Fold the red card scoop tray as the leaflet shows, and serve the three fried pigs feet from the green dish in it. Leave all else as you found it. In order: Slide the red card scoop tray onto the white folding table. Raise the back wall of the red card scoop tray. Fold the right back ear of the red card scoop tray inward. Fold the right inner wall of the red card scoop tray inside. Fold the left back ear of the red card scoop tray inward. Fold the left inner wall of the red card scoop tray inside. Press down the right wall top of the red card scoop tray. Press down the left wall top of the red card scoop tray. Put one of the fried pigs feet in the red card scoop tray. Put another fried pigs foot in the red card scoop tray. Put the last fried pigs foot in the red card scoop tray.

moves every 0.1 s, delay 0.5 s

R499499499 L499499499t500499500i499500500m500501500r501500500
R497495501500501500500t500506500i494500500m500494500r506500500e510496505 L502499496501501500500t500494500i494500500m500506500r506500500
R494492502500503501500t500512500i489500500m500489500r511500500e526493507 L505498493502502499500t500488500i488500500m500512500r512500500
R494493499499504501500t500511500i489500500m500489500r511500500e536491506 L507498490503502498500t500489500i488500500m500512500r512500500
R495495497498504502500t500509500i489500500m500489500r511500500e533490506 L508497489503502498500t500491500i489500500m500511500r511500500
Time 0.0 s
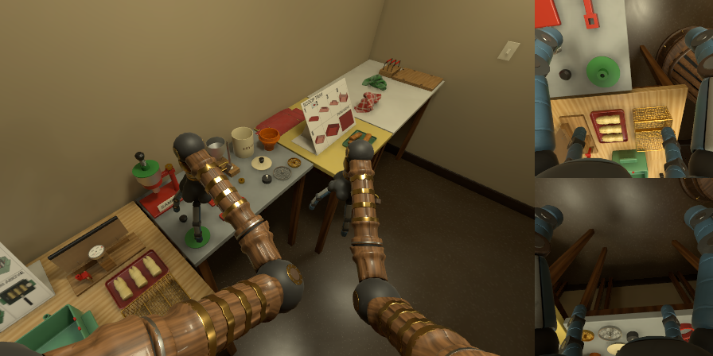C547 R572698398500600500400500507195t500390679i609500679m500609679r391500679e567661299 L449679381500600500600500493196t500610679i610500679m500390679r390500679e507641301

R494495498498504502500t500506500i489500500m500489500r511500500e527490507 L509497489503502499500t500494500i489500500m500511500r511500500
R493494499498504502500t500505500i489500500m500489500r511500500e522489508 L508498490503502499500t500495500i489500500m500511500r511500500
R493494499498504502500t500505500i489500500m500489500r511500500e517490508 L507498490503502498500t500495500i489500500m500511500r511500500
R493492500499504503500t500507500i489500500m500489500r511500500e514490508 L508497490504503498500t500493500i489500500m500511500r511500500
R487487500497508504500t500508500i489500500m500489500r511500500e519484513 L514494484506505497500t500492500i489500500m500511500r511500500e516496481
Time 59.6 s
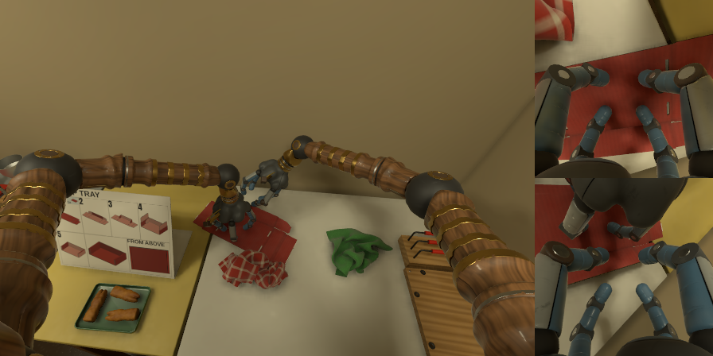C547 R488692410438578490484500599062t500459679i541500679m500540679r460500679e593607336 L469712384500600499400500491062t500541679i541500679m500460679r460500679e388595339

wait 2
R500499498
hold
R506497497
R523492493500500499500e517495497
R540489490501499498500e530490494 L501497499
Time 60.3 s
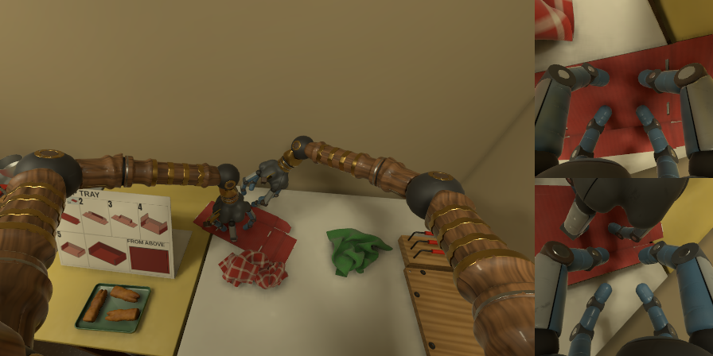C547 R488692409438578490484500599062t500459679i541500679m500540679r460500679e593607336 L469712384500600499400500491062t500541679i541500679m500460679r459500679e388595339

R550491491503496494500e530485494 L502489501
R550496493504494489500e521481497 L504485508499497501500
R543498498505493486500e510477502 L509490528497491503500
R535500501506493485500e502476506 L514496544494487504500
R527501503506493485500 L516499546493488505500
R522500502505493486500 L516500541493490505500
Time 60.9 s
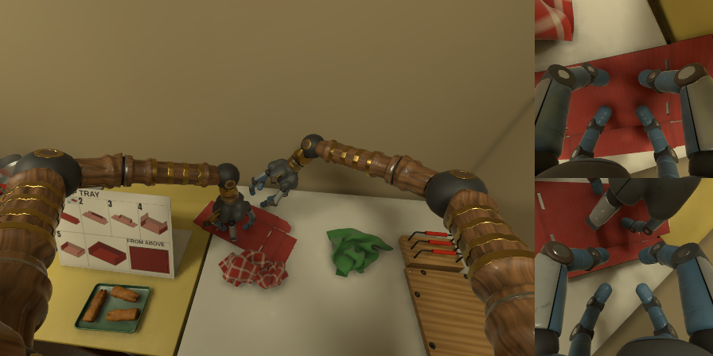C547 R499689406440579491483499599062t500459679i541500679m500540679r460500679e602604334 L470711384500600499400500491062t500541679i541500679m500460679r459500679e388594338

R520499502505493486500 L513507530494494505500
R521499503506493485500 L509519518495498504500
R520499503506493484500e485479510 L504523506e534516502
R519500504507492484500e484479510 L498519495502500500500
R513500504505494488500 L493519488507500497500m497495502r495496502
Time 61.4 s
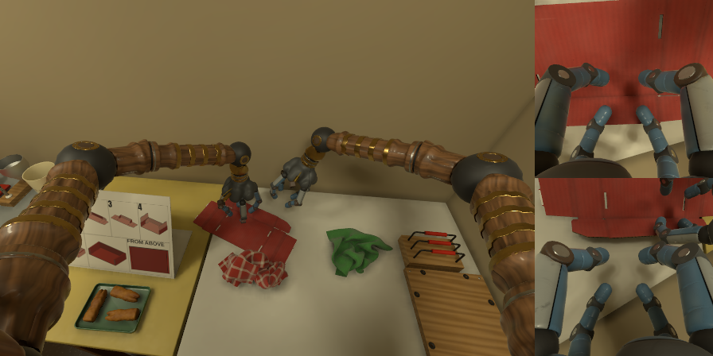C547 R519690406462592494470494595062t500459679i541500679m500540679r460500679e610592334 L475708403494599489404492474062t500541679i541500679m500459679r460500679e404595346

R504501502502498494500 L491521485511500495500m496494503r494496503
L492521486508501495500m496494504r494496504
R499500501500500499500 L494519489t500499500i500501500m498495503r495498503
L496519492497500501500t500496499i495502499m500503500r503500500
Lt500493498i489502497m501510498r509501498
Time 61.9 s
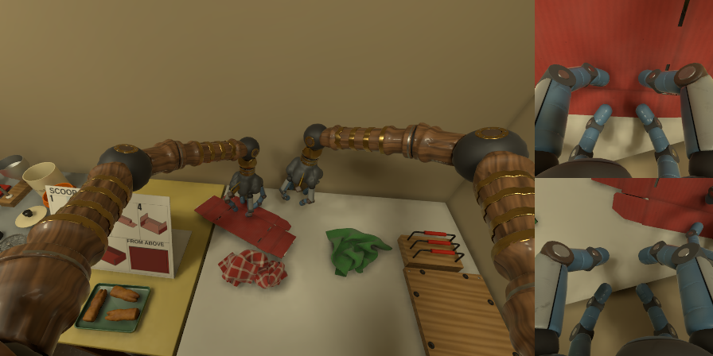C547 R531690410489599502456493589062t500459679i541500679m500540679r460500679e606580339 L478712411492599486405488471058t500541679i541500679m502463676r463503676e420600350

Lt500491497i486502495m501513496r513501496
Lt500491497i489500496m500514497
Lt500494499i495500498m500508499
R498499500 Lt500500501i502500501m500500502r499501502
Lt500503503i506500503m500494504r495501504
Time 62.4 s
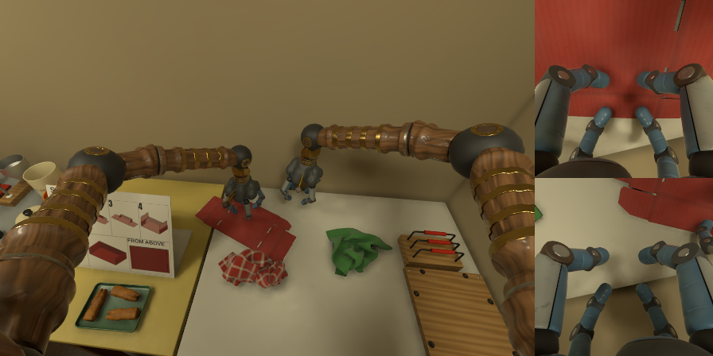C547 R532691411492600503455494589062t500459679i541500679m500540679r460500679e604579340 L477713409499600498405498470060t500538678i538499677m499459677r460499677e407599347

Lt500505503i508500503m500492504r493501504
Lt500506503i510500504m500490505r491501505
Li510500504m500489505r490501505
Lt500501503i504500503m500493505r494501504
Lt500491498i490499496m500507498r508500498
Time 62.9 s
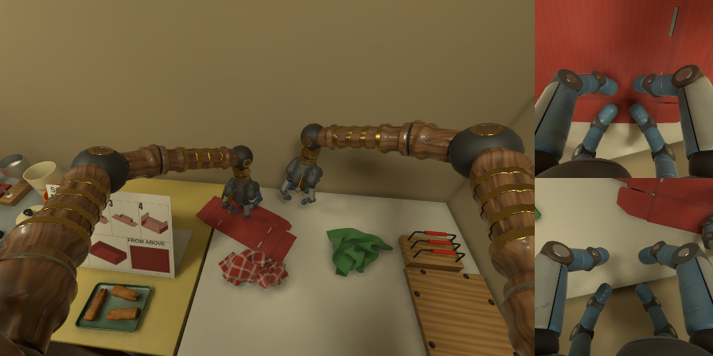C547 R532690411492600503455494589062t500459679i541500679m500540679r460500679e604579340 L476714409496600496405495470039t500531674i526500673m500473672r473499672e409599348

L502514493t500480491i475499486m500521489r522500488
L502514493500500498500t500474486i468500479m501530482r530500481
Lt500480490i476500485m500523486r523500485
L502505496501500497500t500492499i487499494m500514493r513499494
hold
Lt500492498i486500492m501515491r514499492
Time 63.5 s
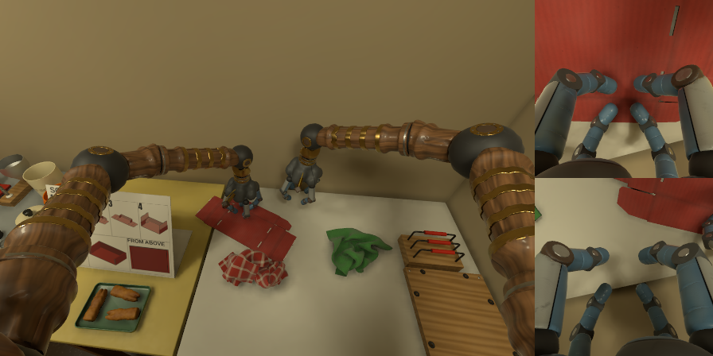C547 R532690411492600503455494589062t500459679i541500679m500540679r460500679e604579340 L475714409495600496405494470036t500531674i524500673m499475672r475500672e409599348

Lt500490496i484500490m501518489r516500490
L500500499500500500500t500489495i483500489
Lm500519488r517500489
L500501499t500487493i481500487m500520486r518500487
Lm501521486r519500487
